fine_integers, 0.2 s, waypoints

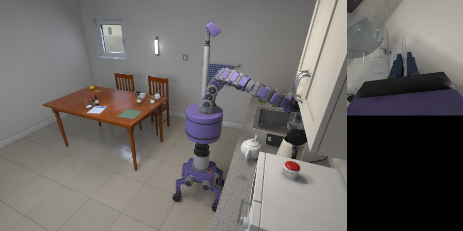R 684 -231 502, 82 38 -43, 5 70 71, 14. Base. Camera 243 -1625 1078, -28 85 -45, 95 31 -2
68382,-23082,50164,4968,20632,8285,1427,0,0,0

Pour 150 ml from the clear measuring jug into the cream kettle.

68207,-24012,50764,5144,20341,8808,0,-30,-61,3
